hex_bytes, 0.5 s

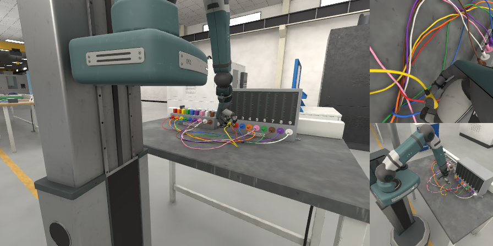R 231 184 819, 62 77 -12, -49 51 71, 2, tips 18 34 106, 19 56 108, 6 45 62. Base. Camera 260, 0 20 98, 100 0 0

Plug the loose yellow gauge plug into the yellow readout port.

5D4BBF77D79A6C3451FFF7FE8277EB8047D27DE800800800800800800
